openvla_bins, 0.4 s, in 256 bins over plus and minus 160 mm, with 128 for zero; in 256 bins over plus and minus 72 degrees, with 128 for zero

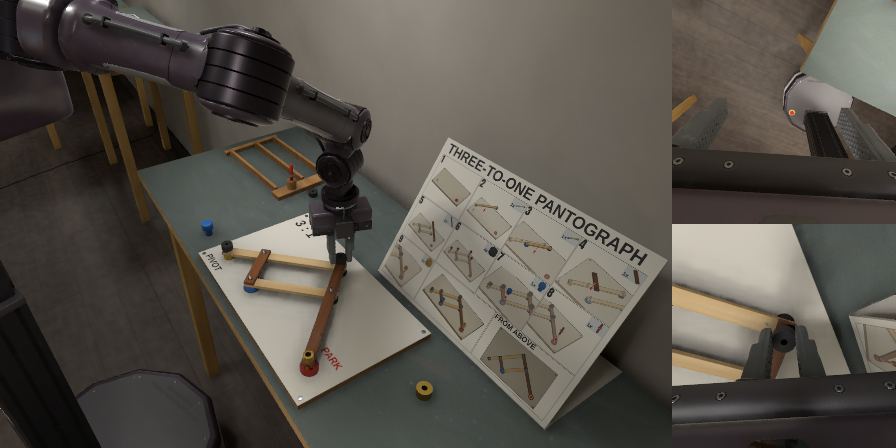R 9 62 1002, 1 80 60, 98 -12 15, 22. L -562 -472 1233, 1 80 59, 79 36 -50, 110. Base. Camera 704, -1 -80 -60

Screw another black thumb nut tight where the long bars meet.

128 128 128 128 192 175 0 128 128 128 128 128 128 255 128 128 128
